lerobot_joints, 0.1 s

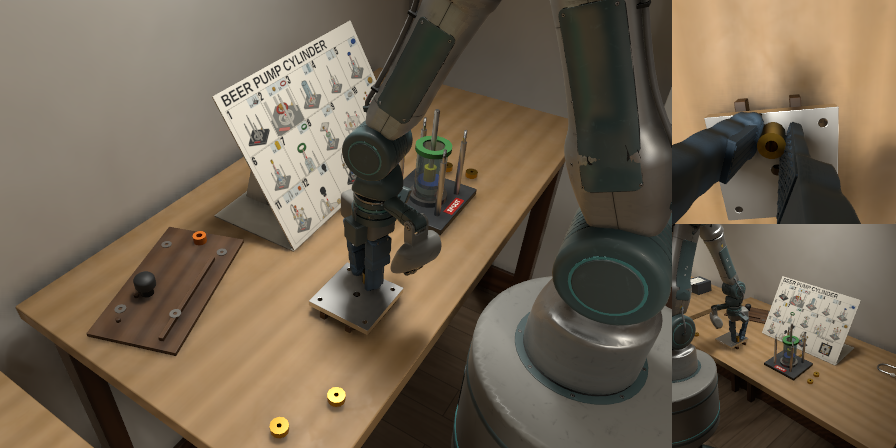R joints -11 14 143 0 23 -64, 347 62 37, -1 0 -100, -97 25 1, 19. Torso joints 125. Base. Camera -65 611 695, 52 -58 -62, -75 -66 0
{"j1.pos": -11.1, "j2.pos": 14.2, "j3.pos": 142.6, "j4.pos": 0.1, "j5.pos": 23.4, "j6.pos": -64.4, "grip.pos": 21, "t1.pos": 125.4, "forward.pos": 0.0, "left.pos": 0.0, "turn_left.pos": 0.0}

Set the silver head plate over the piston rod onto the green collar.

{"j1.pos": -10.2, "j2.pos": 12.2, "j3.pos": 142.1, "j4.pos": 0.1, "j5.pos": 26.0, "j6.pos": -63.8, "grip.pos": 10, "t1.pos": 125.5, "forward.pos": 0.0, "left.pos": 0.0, "turn_left.pos": 0.0}
